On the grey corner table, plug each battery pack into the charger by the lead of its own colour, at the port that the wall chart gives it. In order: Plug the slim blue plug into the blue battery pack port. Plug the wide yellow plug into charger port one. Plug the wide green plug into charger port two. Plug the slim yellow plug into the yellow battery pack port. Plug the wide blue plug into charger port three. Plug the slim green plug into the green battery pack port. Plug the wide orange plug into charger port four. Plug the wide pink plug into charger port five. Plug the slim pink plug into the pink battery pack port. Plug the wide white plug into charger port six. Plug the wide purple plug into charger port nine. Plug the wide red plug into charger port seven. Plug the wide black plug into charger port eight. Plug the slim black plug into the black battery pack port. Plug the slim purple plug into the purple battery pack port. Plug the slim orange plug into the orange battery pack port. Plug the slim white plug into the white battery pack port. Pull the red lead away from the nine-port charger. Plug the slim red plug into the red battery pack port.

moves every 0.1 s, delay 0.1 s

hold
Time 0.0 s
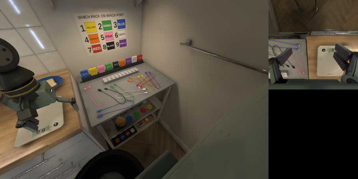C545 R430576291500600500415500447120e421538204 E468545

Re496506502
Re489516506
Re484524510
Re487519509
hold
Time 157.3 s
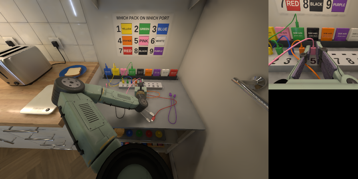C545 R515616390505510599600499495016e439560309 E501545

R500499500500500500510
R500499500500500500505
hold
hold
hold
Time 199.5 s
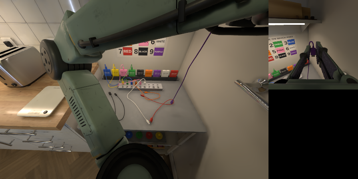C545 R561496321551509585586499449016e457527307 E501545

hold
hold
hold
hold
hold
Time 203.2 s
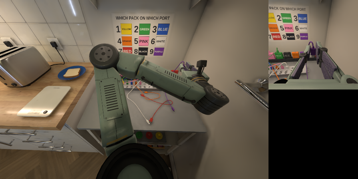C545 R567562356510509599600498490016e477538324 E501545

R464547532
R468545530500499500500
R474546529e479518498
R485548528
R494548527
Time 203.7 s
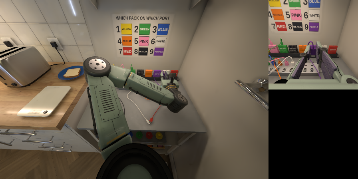C545 R550589374503508600600499497016e465551324 E501545

R501546524
R505538519
R505526512
R504515507
R502508504
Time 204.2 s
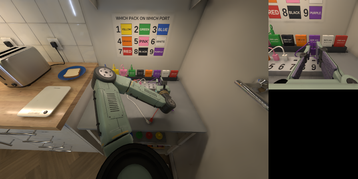C545 R551609384503509600600499497016e468562329 E501545

R501504502
R500502501
R500501500
hold
hold
hold
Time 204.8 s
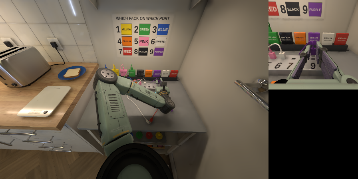C545 R551610385503509600600499497016e469563329 E501545

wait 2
R500503500
R500506500500500501500
R500507500
R500505500
R500505500
R500506500
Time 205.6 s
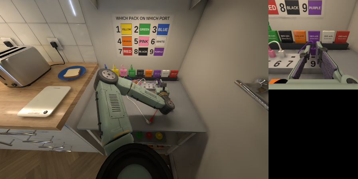C545 R551613385503509600600500497016e469564329 E501545

R500508500
R500510500499500500500
R500512500
R500513500
R500513500
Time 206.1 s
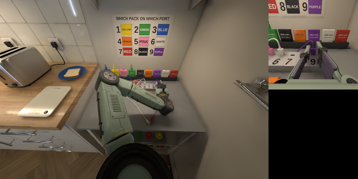C545 R551615385503507600600499497016e470567331 E501545

R500510500
hold
R500509501
R500505501
R500501500
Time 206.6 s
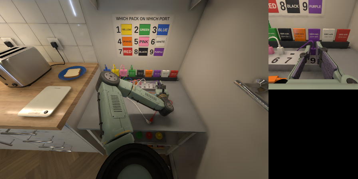C545 R551616385503507600600499497016e470568331 E501545

R500499500e500493499
R500497500
hold
hold
hold
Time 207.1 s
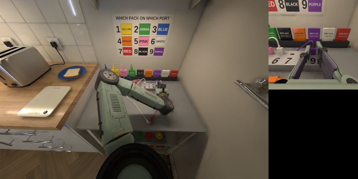C545 R551616385503510599600500497016e470565330 E501545

R500497499501500500510
R500497499501500500505
hold
hold
hold
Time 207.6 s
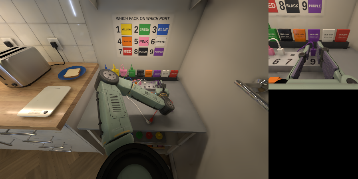C545 R551615385503510599600500497021e470565330 E501545

hold
R500501495
R499499488
R498493477
R496483469499500500503
R493471466492500503500
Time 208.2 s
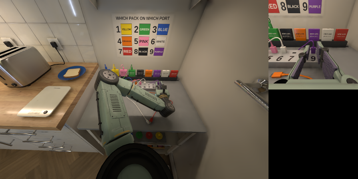C545 R550613378504510599600500496021e469564329 E501545

R489463465483500507500
R485464465475501510500e468463474
R483471464469502512500e464480474
R481483459466504512500e466490475
R480494452465506512500
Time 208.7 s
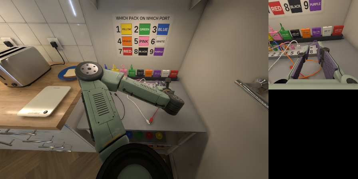C545 R544597360501547588599513492024e453551318 E501545

R480502448467507511500e478489479
R480504444466507510500e481492482
R480509445467508508500
R481516445467508507500
R483522448466509506500
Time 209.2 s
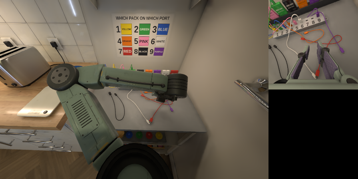C545 R533599333499587549593519469024e443551310 E501545

R485525450466510505500
R489524461468509504500e492525502
R493519475474507502500e498515501
R497514487481505501500e499508501
R498511494488504500500e501507501
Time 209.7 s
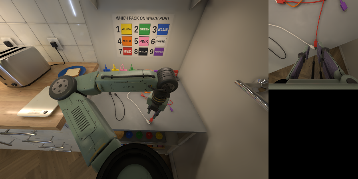C545 R527610313496600500586504450024e440561310 E501545

R500507498494502500500
R500504499
R500501500
hold
hold
